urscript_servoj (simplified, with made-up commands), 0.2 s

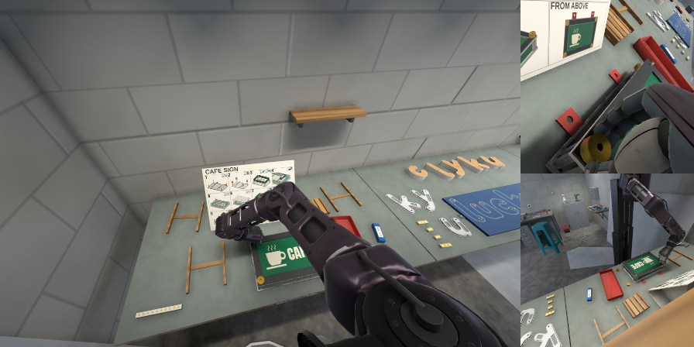R joints 67 17 -122 64 67 -81 160, 471 -189 896, -1 0 -100, -12 -99 0, 21, tips 11 23 105, 20 58 106, 5 55 106, -8 33 55, -18 33 50. Torso joints 879. Base. Head -28 42. Camera 126 -40 1607, 66 -35 -67, -47 -89 0
servoj([1.1638, 0.3008, -2.1209, 1.1151, 1.1763, -1.4117, 2.7941])
rq_move(188)
set_thumb([0.011, 0.023, 0.105])
set_index([0.020, 0.058, 0.106])
set_middle([0.005, 0.055, 0.106])
set_ring([-0.008, 0.033, 0.055])
set_little([-0.018, 0.033, 0.050])
set_torso([0.879])
set_base([0.000, 0.000, 0.0000])
set_head([-0.4841, 0.7326])

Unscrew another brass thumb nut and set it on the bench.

servoj([1.1697, 0.2662, -2.1430, 1.0350, 1.2704, -1.4061, 2.8190])
rq_move(236)
set_thumb([0.013, 0.025, 0.104])
set_index([0.020, 0.056, 0.105])
set_middle([0.005, 0.050, 0.105])
set_little([-0.017, 0.033, 0.050])
set_base([0.000, 0.000, -0.0003])
